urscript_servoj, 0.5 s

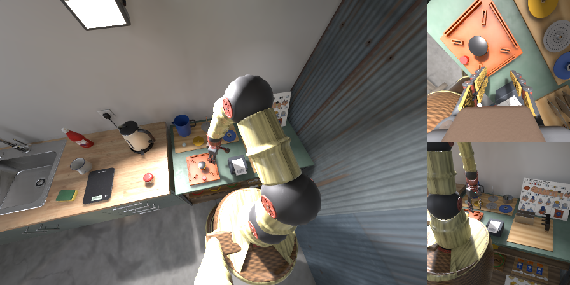R joints -18 12 43 106 2 18 -46, 439 138 1004, 0 1 -100, 89 -46 -1, 59. Torso joints 421. Base. Camera 43 187 1895, 50 -6 -87, -11 -99 0
servoj([-0.3157, 0.2128, 0.7580, 1.8480, 0.0345, 0.3164, -0.8096])
rq_move(140)
set_torso([0.421])
set_base([0.000, 0.000, 0.0000])

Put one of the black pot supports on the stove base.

servoj([-0.0276, 0.2339, 0.7613, 1.8302, 0.0030, 0.3139, -1.2034])
rq_move(217)
